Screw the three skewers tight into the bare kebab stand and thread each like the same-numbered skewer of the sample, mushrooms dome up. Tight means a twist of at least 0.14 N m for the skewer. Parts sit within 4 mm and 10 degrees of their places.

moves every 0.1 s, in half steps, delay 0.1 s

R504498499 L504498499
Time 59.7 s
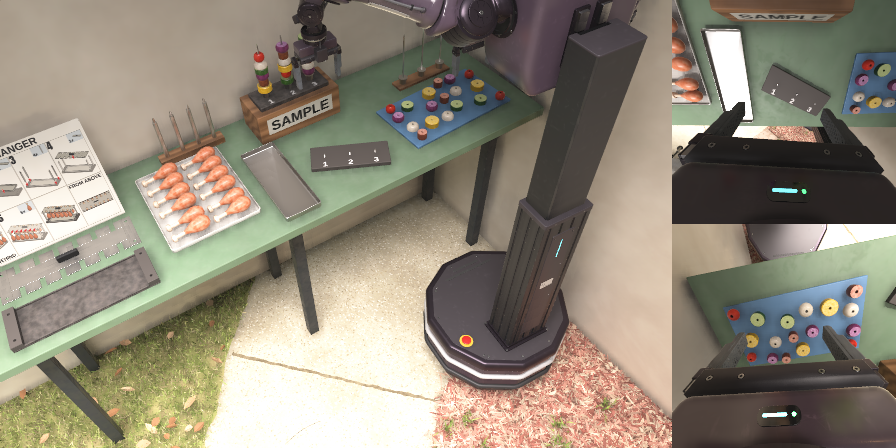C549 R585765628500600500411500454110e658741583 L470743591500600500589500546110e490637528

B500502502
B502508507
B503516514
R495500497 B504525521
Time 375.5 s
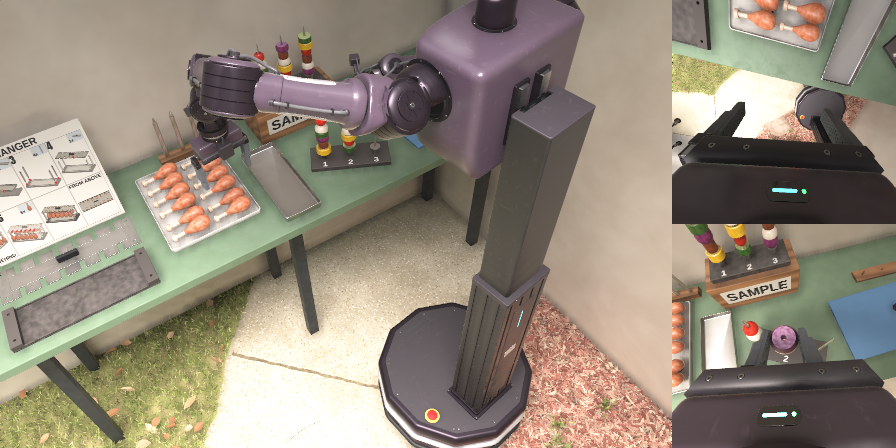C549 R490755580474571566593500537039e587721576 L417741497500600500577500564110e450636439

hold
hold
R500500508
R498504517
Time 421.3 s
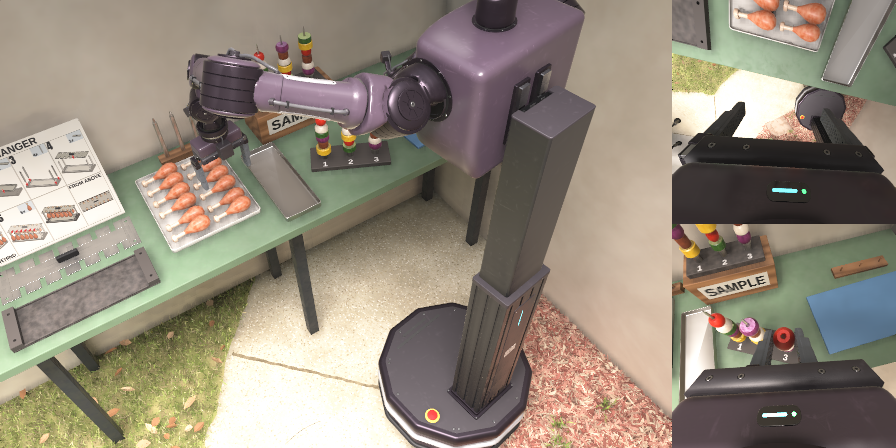C549 R511755581474571566593500536030e606723576 L417741497500600500577500564110e450636439

hold
R500502508
R496504517
R494510526501500502500
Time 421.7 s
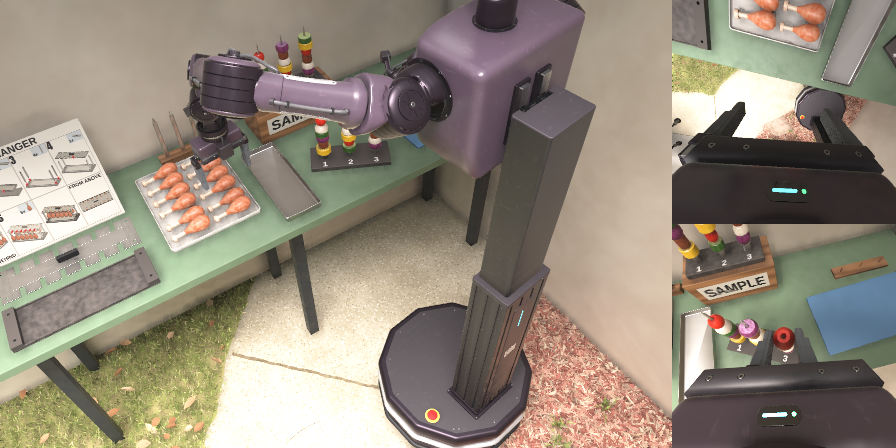C549 R510755582475571566593500536030e606723577 L417741497500600500577500564110e450636439

R493516529
R497524519
R500536506
R502556501
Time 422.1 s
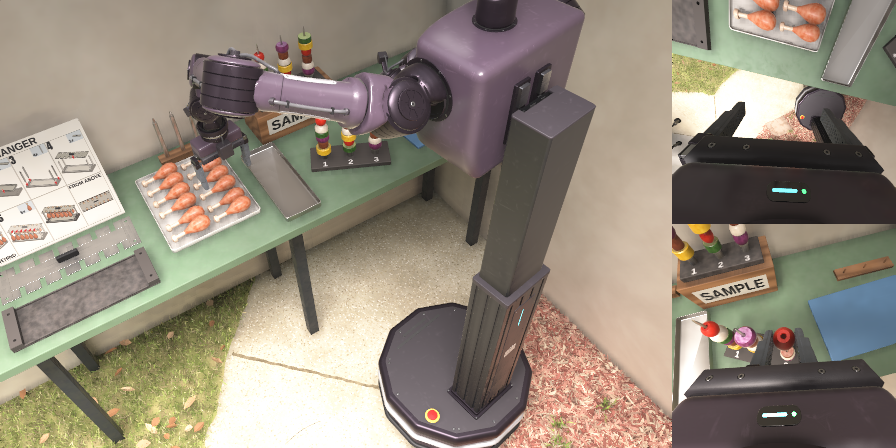C549 R508760587474571566593500536030e605719580 L417741497500600500577500564110e450636439

R502576499
R502584499
R502580499
R504554499
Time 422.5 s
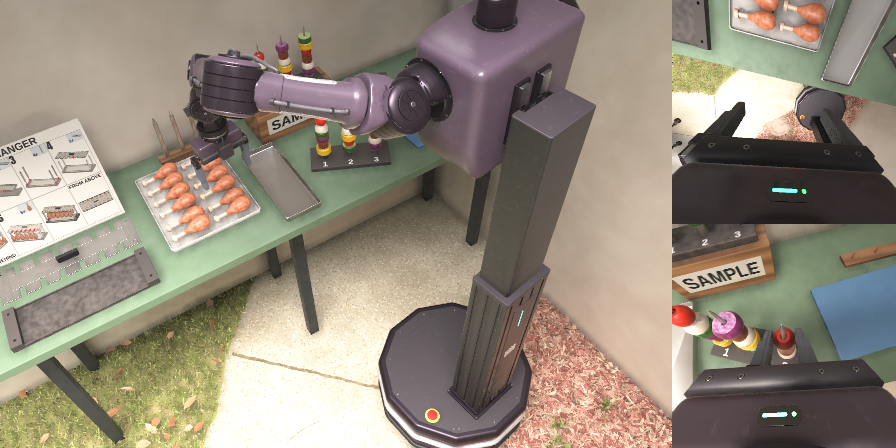C549 R508777587474570566593500536030e599712587 L417741497500600500577500564110e450636439

R504528499
R504510499
hold
hold
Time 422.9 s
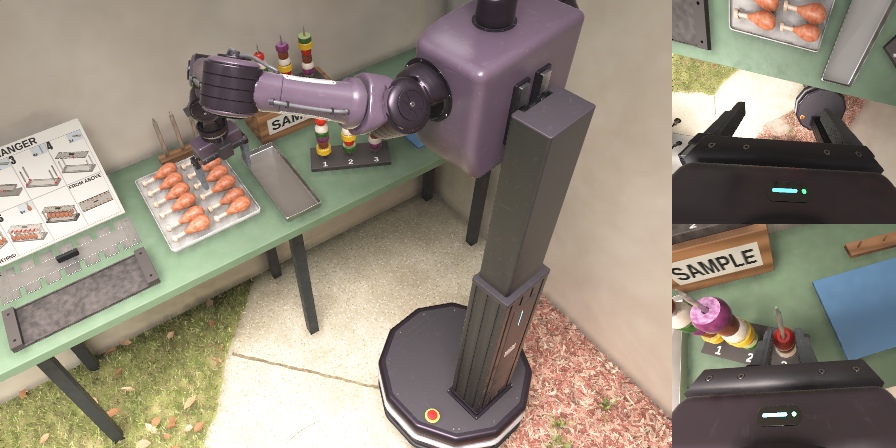C549 R508783587474571566593500536030e596709588 L417741497500600500577500564110e450636439

hold
R504498501500500500516
hold
R502500499
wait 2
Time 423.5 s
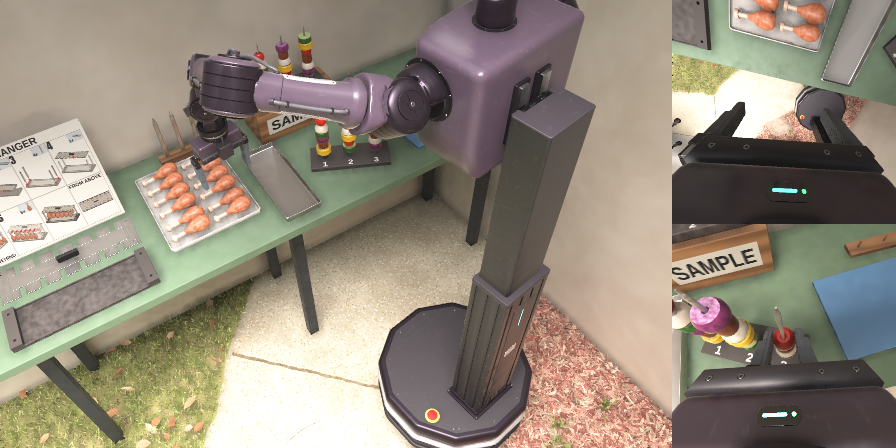C549 R508783587474571566593500536031e596710588 L417741497500600500577500564110e450636439

hold
hold
hold
R509494485
R517488469
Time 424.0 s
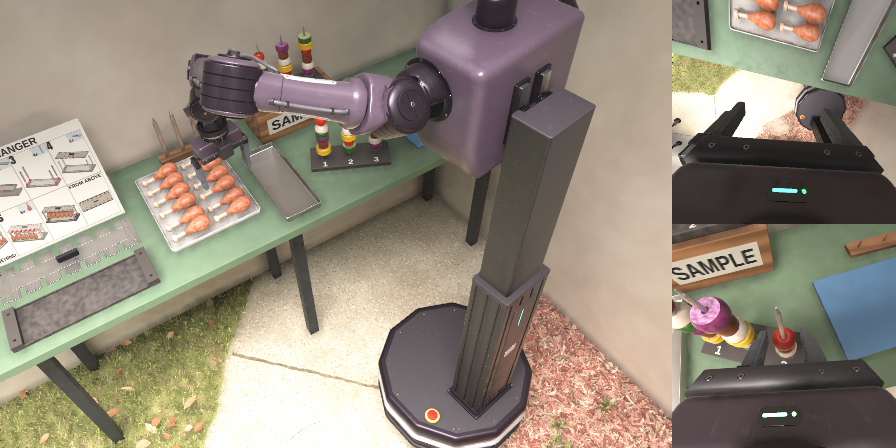C549 R508783587474571566593500536046e596710588 L417741497500600500577500564110e450636439

R531484451
R545484443502500499512
R566492458502502499500
R586502488500506500500
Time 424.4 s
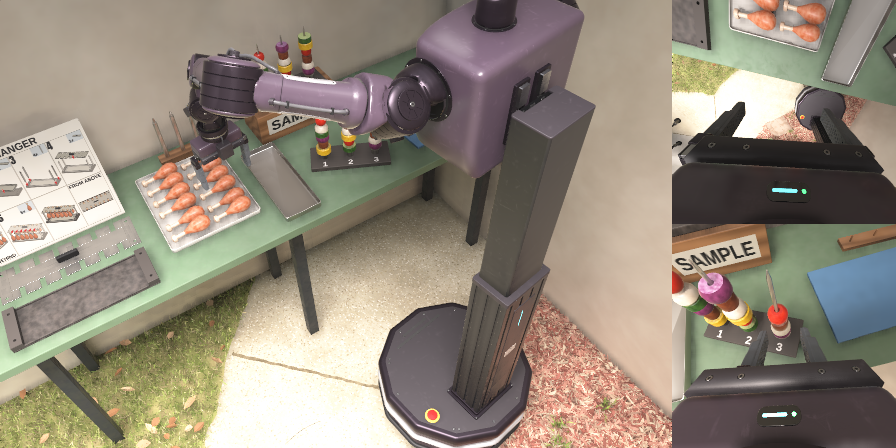C549 R516780576474570566593500536046e599712587 L417741497500600500577500564110e450636439

R597512531500506500500
R597518564500506500500
R590520586500506500500
R583518598500506500500
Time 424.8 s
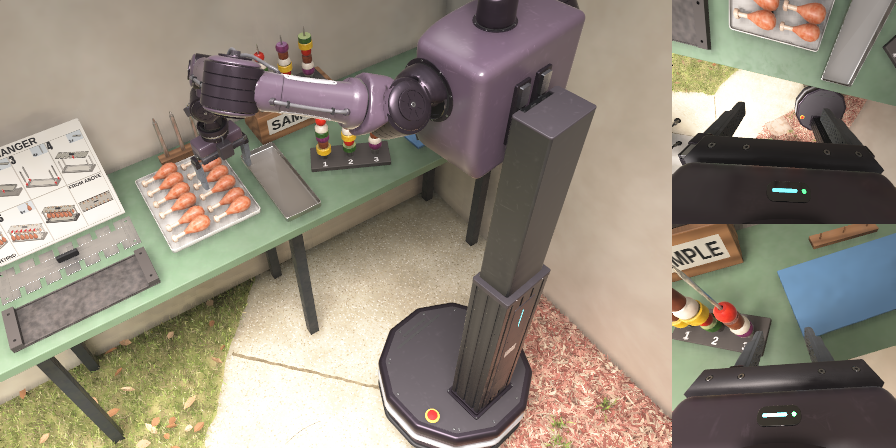C549 R536783585477570567595500532058e609702594 L417741497500600500577500564110e450636439

R582516603499506498500e515402533
R584516600499506498500e514410523
R586516600500506500500e524428512
R586516602500506500500e563464496
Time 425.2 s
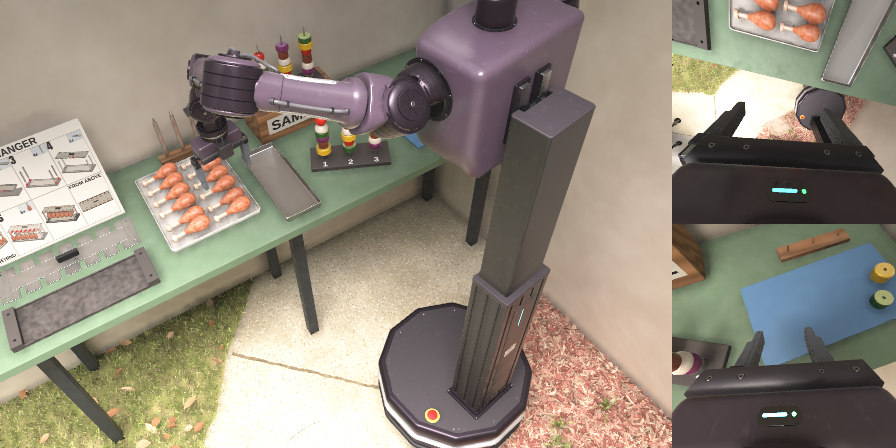C549 R554786608480570568596500528058e611679602 L417741497500600500577500564110e450636439

R588518601499506498500e596494481
R586516600500506500500e600512470
R584516600501506502500e585514468
R584516602500504500500e568516468
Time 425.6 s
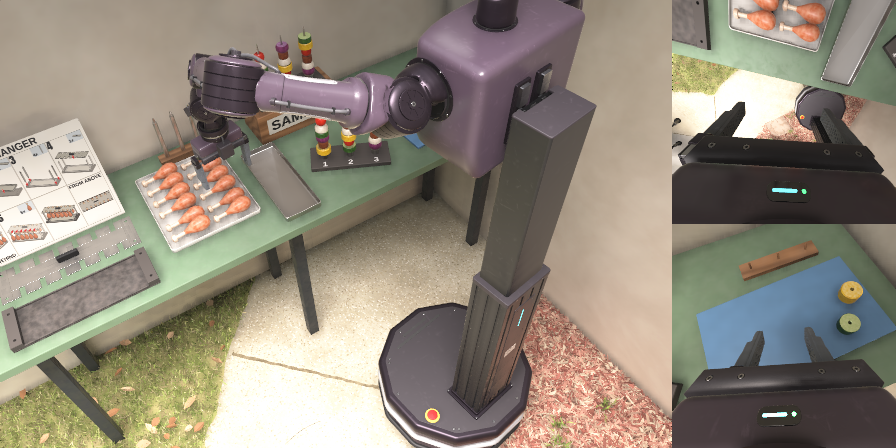C549 R572790631483571569597500523058e629676598 L417741497500600500577500564110e450636439

R582516601500504500500e554520470
R581514599500506500500e537522476
R575514592500506500500e519518485
R566514580500504500500e498514499
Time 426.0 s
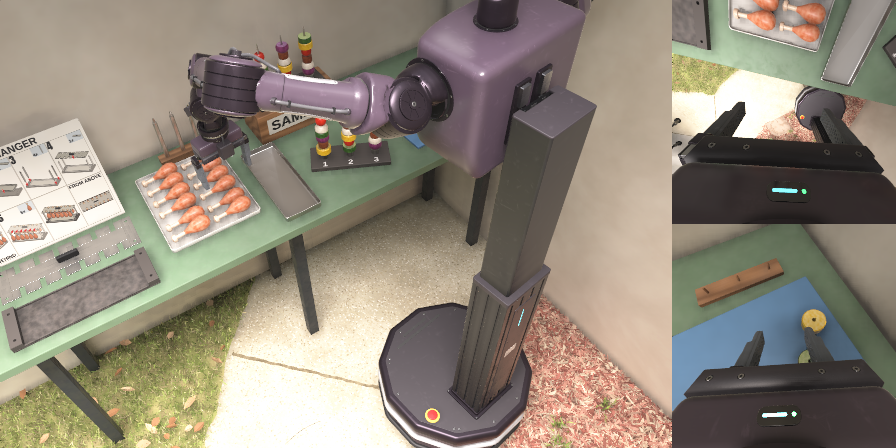C549 R590794654486571569598500520058e641679592 L417741497500600500577500564110e450636439

R549512555
R527506532502502499500
R511504512
hold
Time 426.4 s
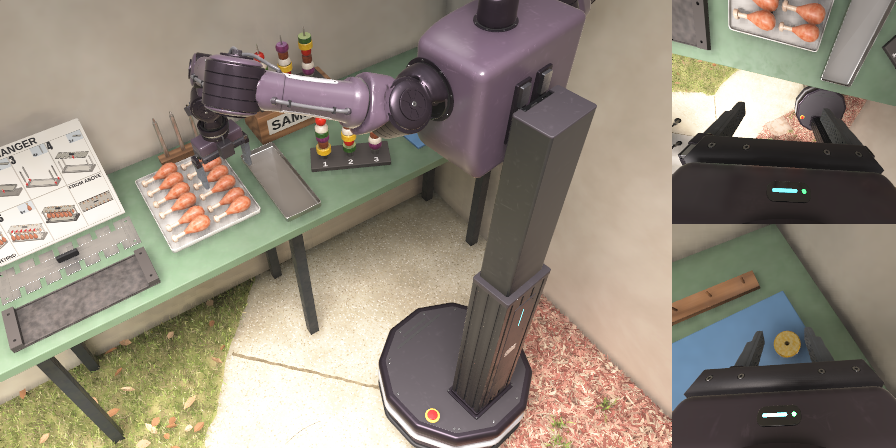C549 R599797665487570570598500518058e641682592 L417741497500600500577500564110e450636439

hold
hold
hold
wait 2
R499496496
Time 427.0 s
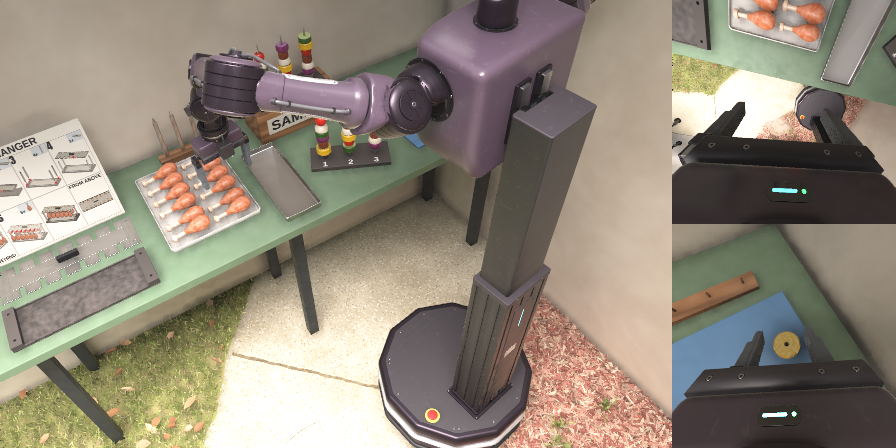C549 R599797665488570570598500518058e641682592 L417741497500600500577500564110e450636439

hold
hold
hold
R502510499498500501500
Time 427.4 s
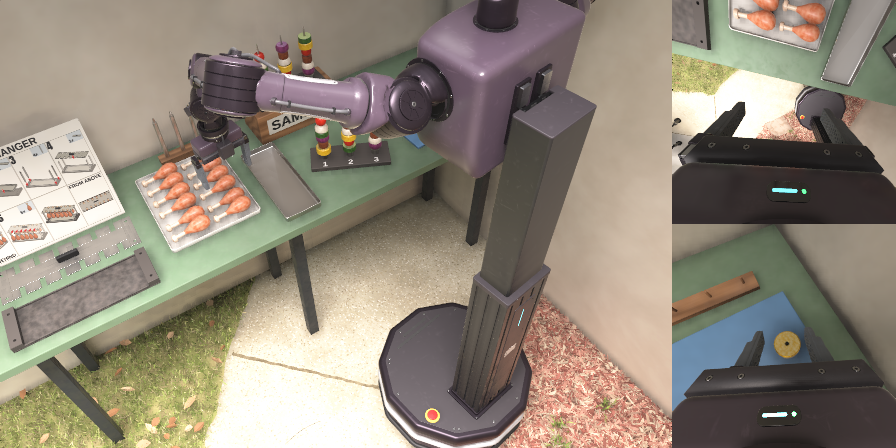C549 R599797665488570570598500518058e641682592 L417741497500600500577500564110e450636439

R504522499
R504536499
R503544497
R503534497
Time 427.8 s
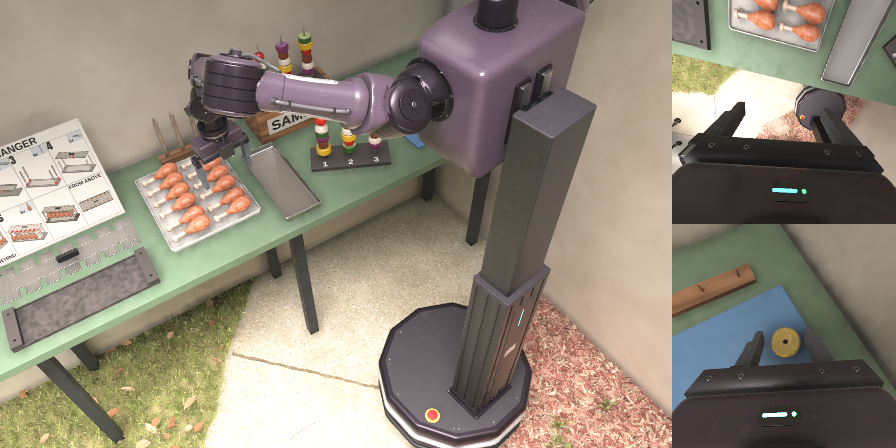C549 R599803665488571569598500518058e638685592 L417741497500600500577500564110e450636439

R501518498
hold
hold
R501498498501500502479
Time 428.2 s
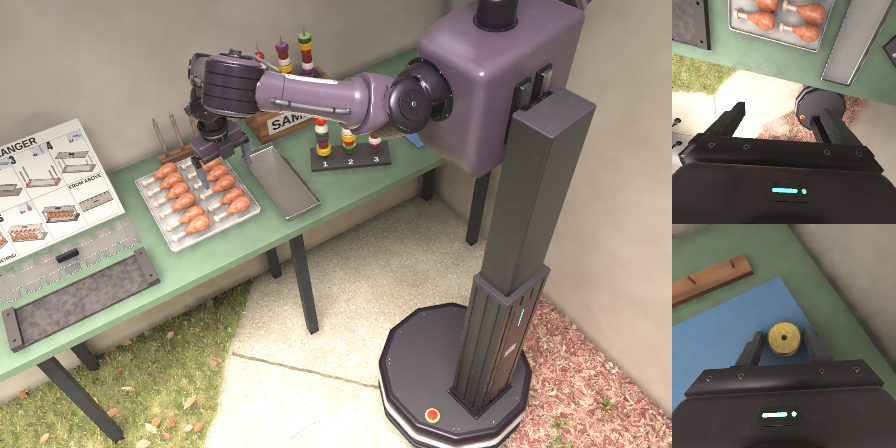C549 R599807665488571569598500518058e635689593 L417741497500600500577500564110e450636439

hold
R502500499500500500500
hold
hold
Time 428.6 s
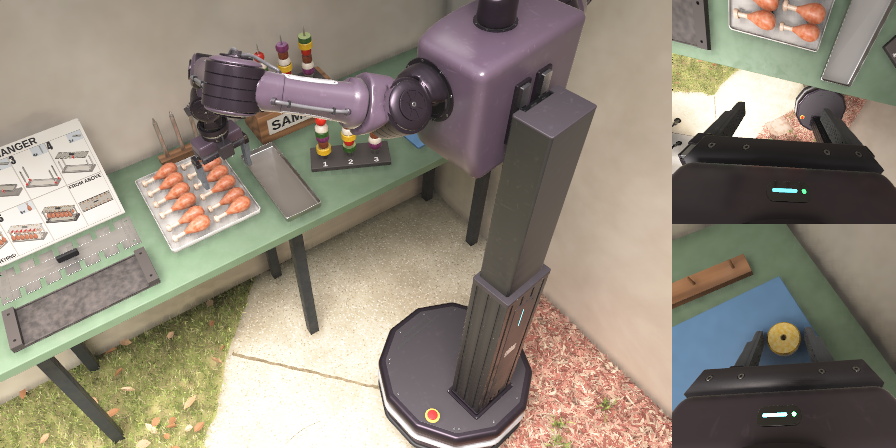C549 R599807665487571569598501518056e635689593 L417741497500600500577500564110e450636439

hold
hold
hold
R501484498
R499470496499500498490
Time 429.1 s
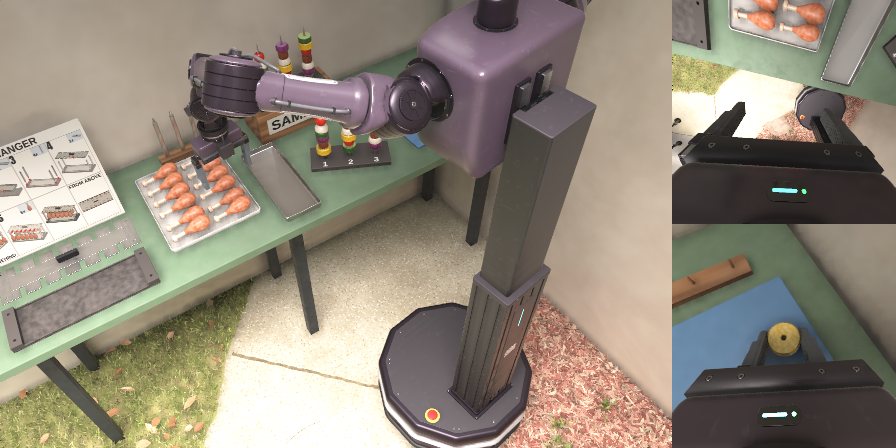C549 R599807665487571569598501518045e635689593 L417741497500600500577500564110e450636439

R490452486
R476440471
R456440449501498502500
R436446430501496502500
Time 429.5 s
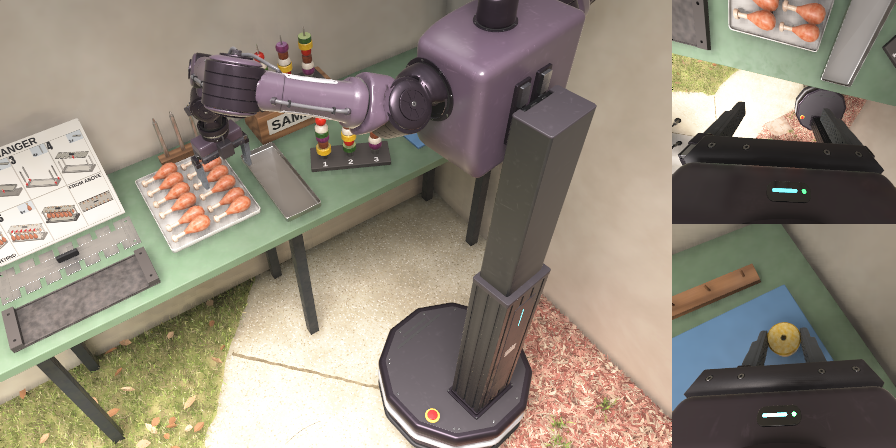C549 R597798662488571569598500518045e641682592 L417741497500600500577500564110e450636439

R425450416502496499500
R419452411502496499500e501488502
R417452412500494500500e491494506
R417454412e486498510
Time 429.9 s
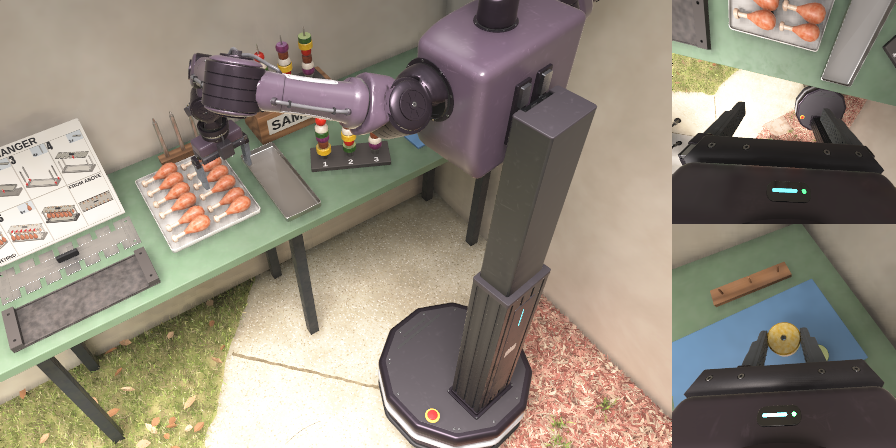C549 R581786644485571569598500521045e645678590 L417741497500600500577500564110e450636439

R419454409500496500500e477504514
R419454409500494500500
R419454411
R424456412500496500500
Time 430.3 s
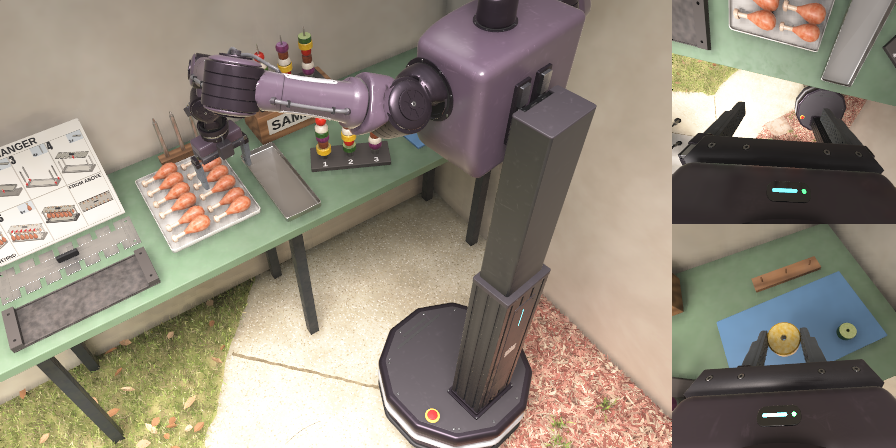C549 R562776625483571568597500525045e641678592 L417741497500600500577500564110e450636439

R435462426500496500500
R448470441500498500500
R455474447500498500500
R455474447500498500500
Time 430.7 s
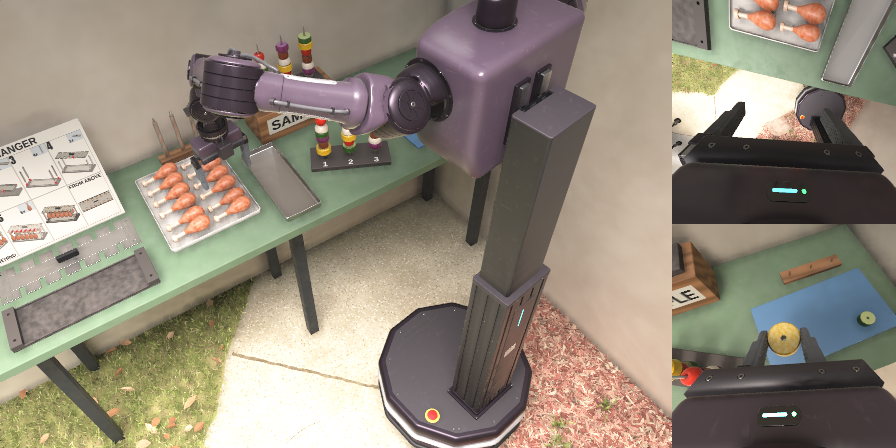C549 R547767608481571568596500527045e633688594 L417741497500600500577500564110e450636439

R454472448500496500500
R456472449
R451470447
R436466438502496501500
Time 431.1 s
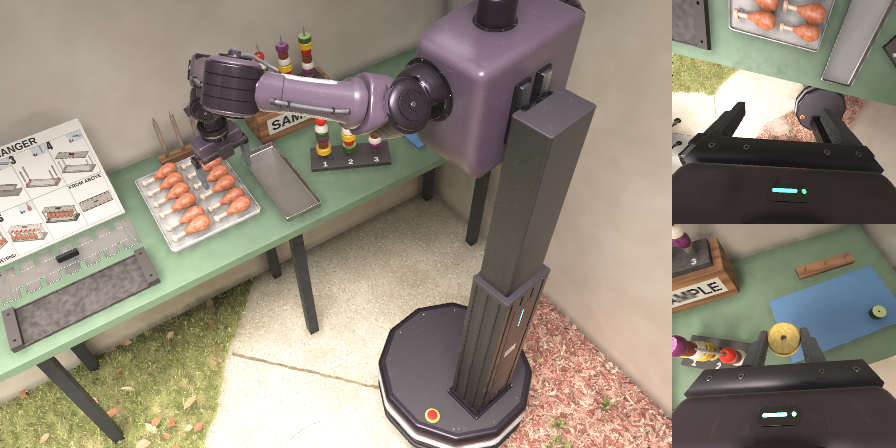C549 R537762596479571567596500530045e629711583 L417741497500600500577500564110e450636439

R419464434502494501500
R411474451500494500500
R416484470500492500500
R437492487501492502500
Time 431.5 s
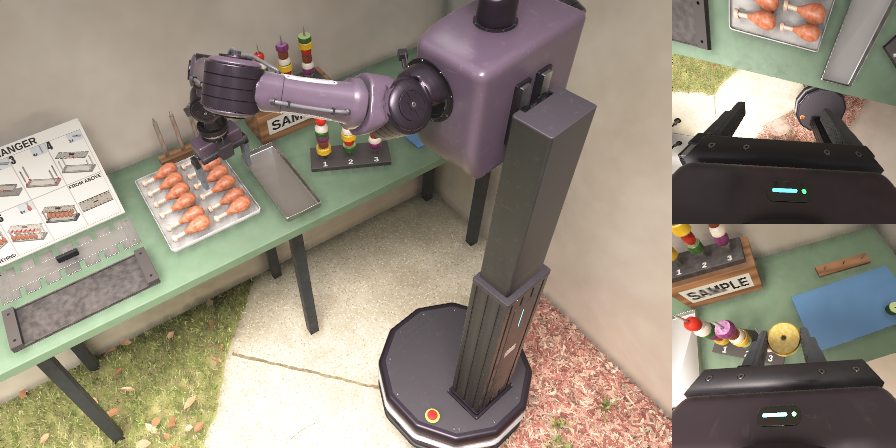C549 R520755584477571567595499533045e613726572 L417741497500600500577500564110e450636439

R464498497501494502500
R488500501
hold
hold
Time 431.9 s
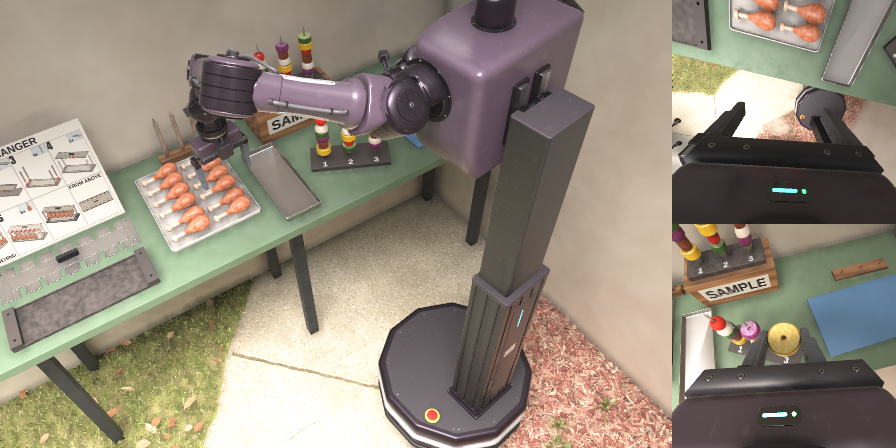C549 R509754582474570566593500536045e604726573 L417742497500600500577500564110e450636439

hold
R500502508
R499508519498500501500
R498514525
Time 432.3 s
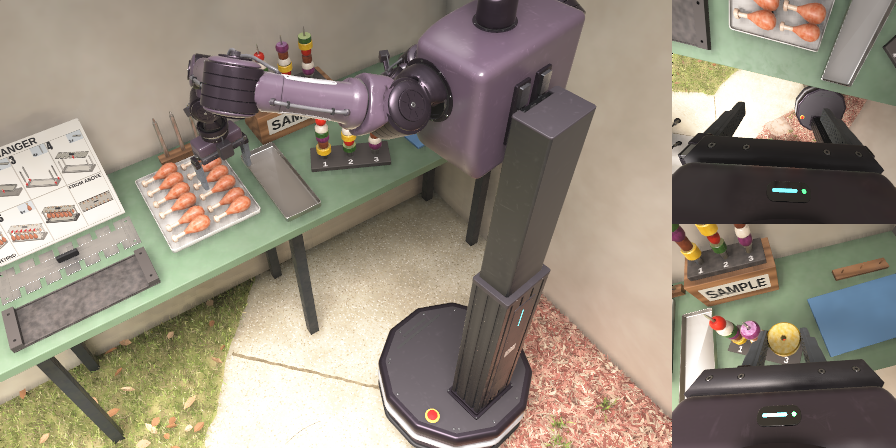C549 R509755583474570566593500537045e604725573 L417741497500600500577500564110e450636439

R500522523
R501536512
R502548501
R503562497
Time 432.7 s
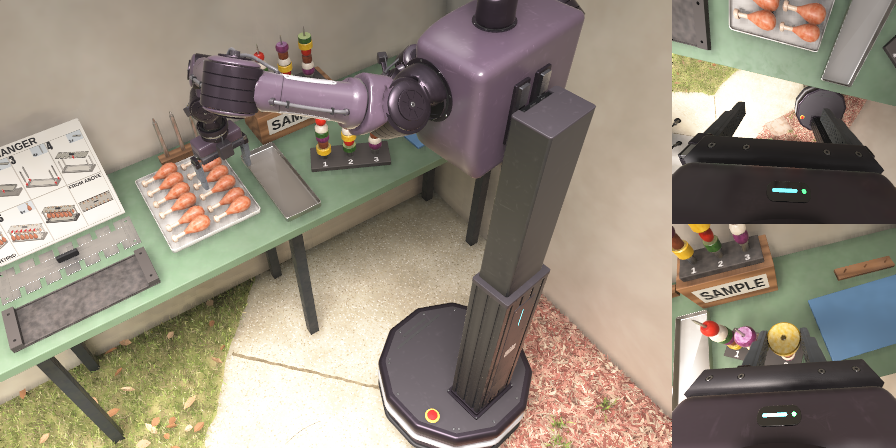C549 R508760587474571566593500537045e603721579 L417741497500600500577500564110e450636439

R501570498
R504556499
R504530499
hold
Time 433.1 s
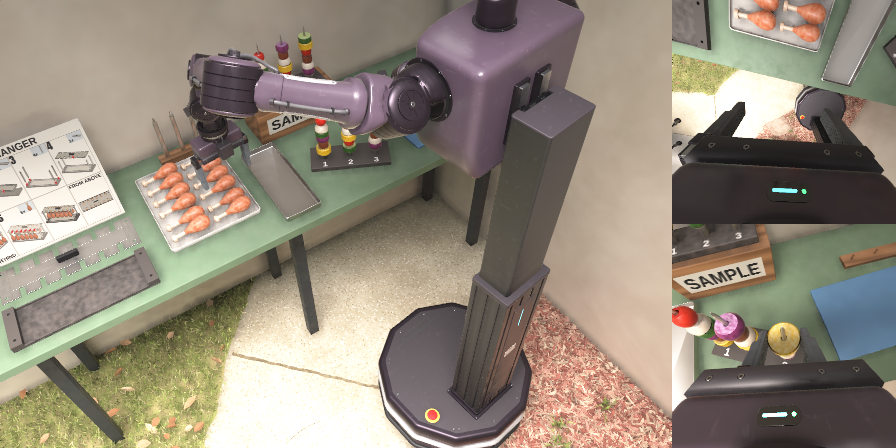C549 R508774587474571566593500536045e598712587 L417742497500600500577500564110e450636439

R504500499
hold
hold
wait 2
R504498499
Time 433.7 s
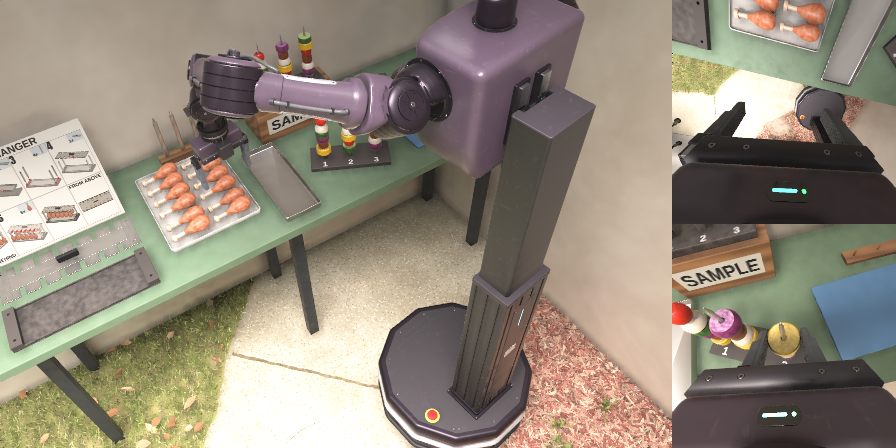C549 R508776587474571565593500537045e597712587 L417741497500600500577500564110e450636439

hold
hold
R504498499500500500514
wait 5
R504500501
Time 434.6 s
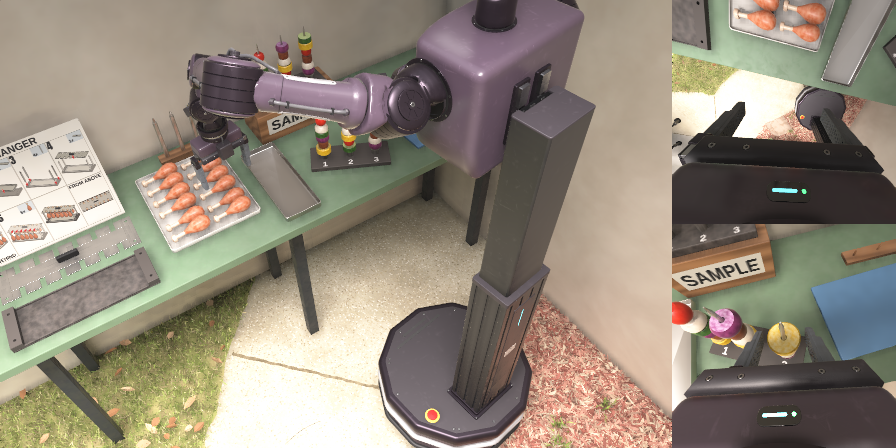C549 R508776587474571565593500537059e597712587 L417741497500600500577500564110e450636439

hold
hold
hold
R509494485
R517488469
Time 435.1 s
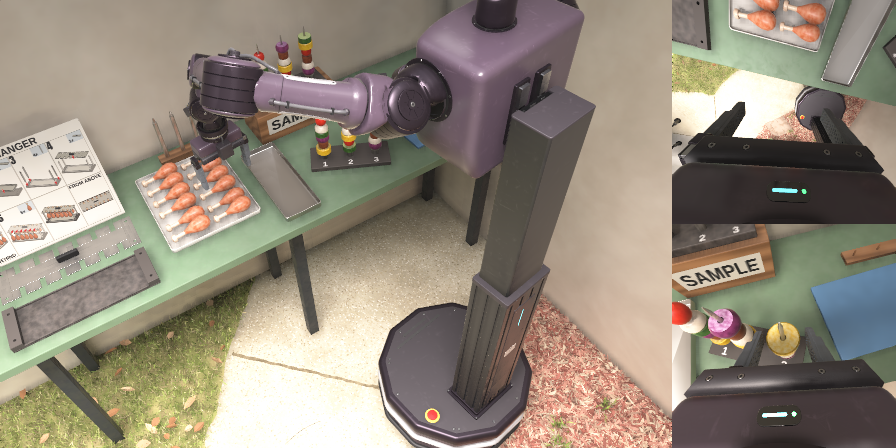C549 R509776587474571566593500537059e597711587 L417741497500600500577500564110e450636439

R529484451500502500500
R545484443500504500495
R570496459500508500500
R590510489502514499500
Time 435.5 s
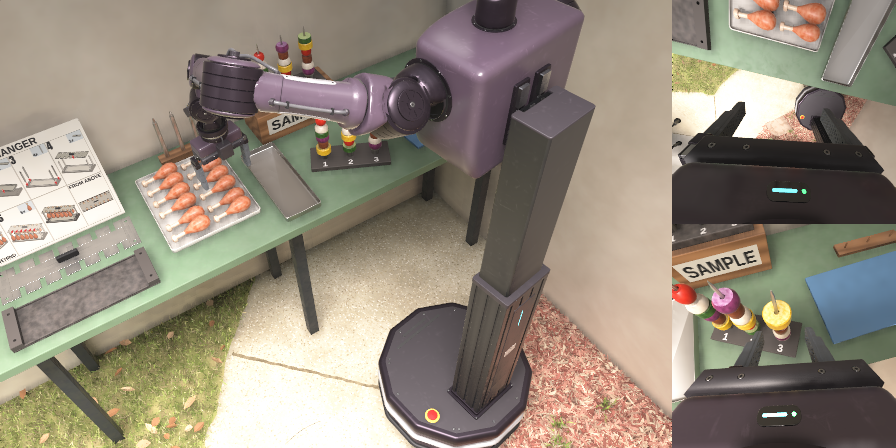C549 R516773576475571566594500535059e602717582 L417741497500600500577500564110e450636439

R600522526502518499500
R604528558500522500500
R599528580500522500500
R595528589500518500500
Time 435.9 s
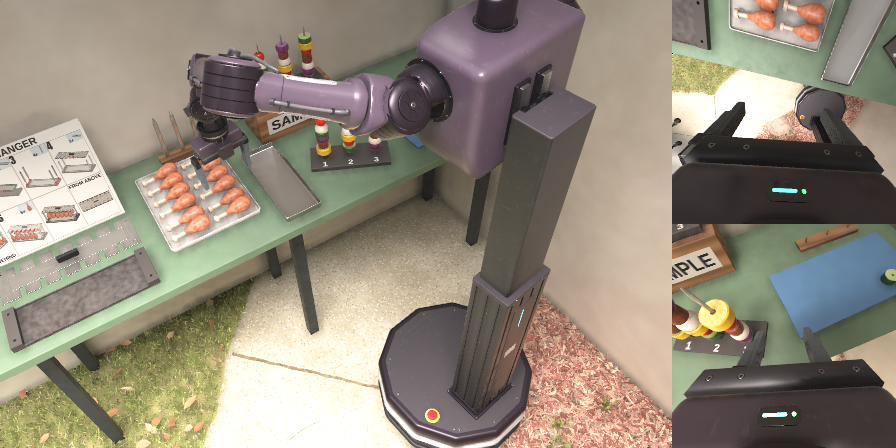C549 R538778584485571569598500521054e616713585 L417741497500600500577500564110e450636439

R593526590500518500500
R595526589500520500500
R595526589499520498500
R596526593499520498500
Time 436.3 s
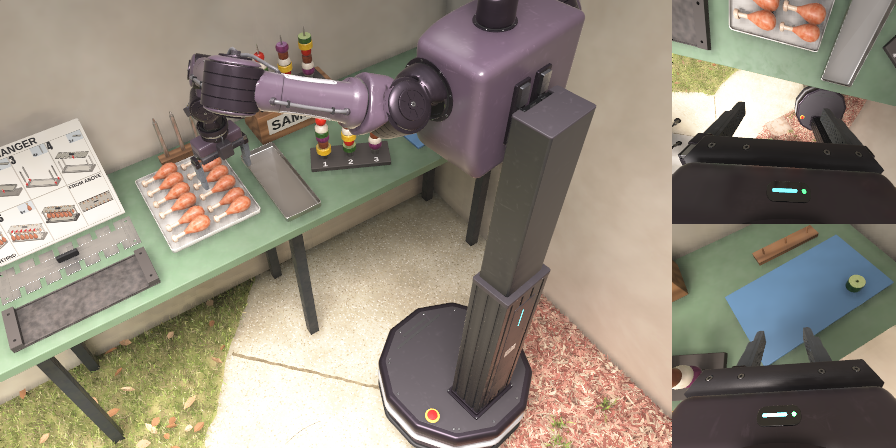C549 R558784605495571571600500506054e624695594 L417741497500600500577500564110e450636439

R596526591500518500500
R596526591500518500500
R595526589498518501500
R593526588498518501500e537494484
